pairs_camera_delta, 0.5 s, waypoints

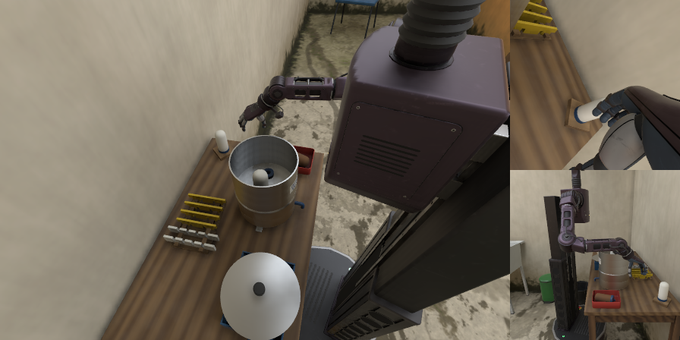R -5 -171 957, 6 46 89, -99 12 0, 66, tips 13 0 104, 18 79 105, 3 79 105, -10 79 102, -23 80 90. Base. Camera 810, -8 -63 -77

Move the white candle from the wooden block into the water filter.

position x=-120 y=-16 z=+35 rotation rx=-6.4 ry=+21.0 rz=+28.7 grip=-1 thumb thumb_x=+0 thumb_y=+0 thumb_z=+0 ring ring_x=+0 ring_y=+0 ring_z=+0 little little_x=+0 little_y=+0 little_z=+0 | base forward=+0 left=+0 turn_left=+0.0
